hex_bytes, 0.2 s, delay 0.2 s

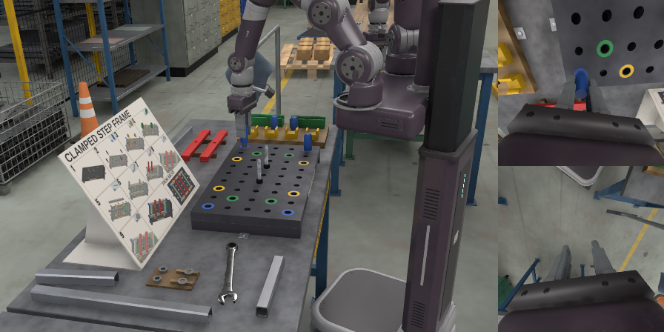R 455 463 1943, 0 100 0, -99 0 -13, 40. L -35 566 1543, 0 100 0, -47 0 -88, 24. Base. Camera 643, -1 40 91, 100 3 0

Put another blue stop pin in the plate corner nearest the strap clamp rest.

800800800800800800934800802850800800800D87800800800
